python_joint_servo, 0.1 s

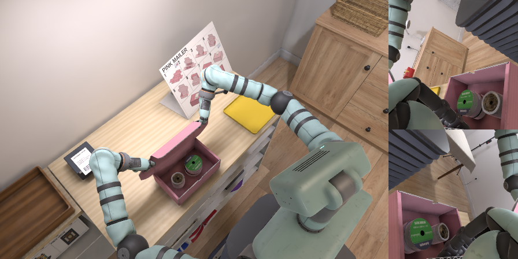R joints 70 42 -42 67 148 -113 -58, 540 -137 194, 13 21 -97, -61 79 9, 1, tips 10 30 103, 18 37 103, 3 51 105. L joints 67 41 -34 65 147 -121 -54, 542 156 194, 13 -22 -97, 60 79 -9, 1, tips 10 -30 103, 17 -36 103, 4 -50 105. Torso joints 272. Base. Camera 102 321 1131, 39 -37 -84, -71 -71 -2
right.servo_j([1.215, 0.734, -0.732, 1.162, 2.585, -1.977, -1.011])
right.gripper.move(0.001)
right.move_thumb(0.010, 0.030, 0.103)
right.move_index(0.018, 0.037, 0.103)
right.move_middle(0.003, 0.051, 0.105)
left.servo_j([1.165, 0.708, -0.600, 1.134, 2.574, -2.114, -0.950])
left.gripper.move(0.001)
left.move_thumb(0.010, -0.030, 0.103)
left.move_index(0.017, -0.036, 0.103)
left.move_middle(0.004, -0.050, 0.105)
torso.move(0.272)
base.move(0.000, 0.000, 0.000)

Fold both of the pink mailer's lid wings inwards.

right.servo_j([1.206, 0.737, -0.726, 1.175, 2.582, -1.958, -1.001])
right.gripper.move(0.000)
right.move_thumb(0.017, 0.054, 0.092)
right.move_index(0.016, 0.023, 0.096)
right.move_middle(0.004, 0.041, 0.100)
left.servo_j([1.154, 0.711, -0.593, 1.151, 2.569, -2.099, -0.946])
left.gripper.move(0.000)
left.move_thumb(0.019, -0.055, 0.092)
left.move_index(0.015, -0.021, 0.094)
left.move_middle(0.004, -0.040, 0.101)
